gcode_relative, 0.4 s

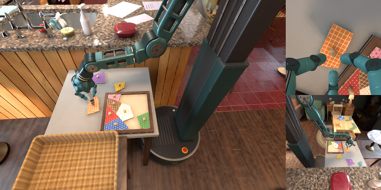R 540 46 815, 0 0 -100, -100 3 0, 30, tips 0 -23 152, 20 11 152, -20 12 152. Base. Camera 310 537 1414, -7 -63 -77, -100 9 2

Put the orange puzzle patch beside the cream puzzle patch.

G91 G1 X-0.1 Y-0.2 Z-22.2 A0.0 B0.0 C0.0 S29.8
